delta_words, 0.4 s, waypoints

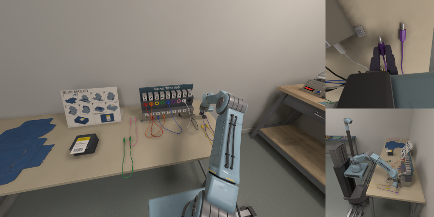R 336 619 730, -1 97 26, 100 0 1, 11. Base. Camera 671, 0 61 79, 100 0 0

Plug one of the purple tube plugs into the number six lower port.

R left 69 up 120 near 14 ccw 4 close 11 B500500500
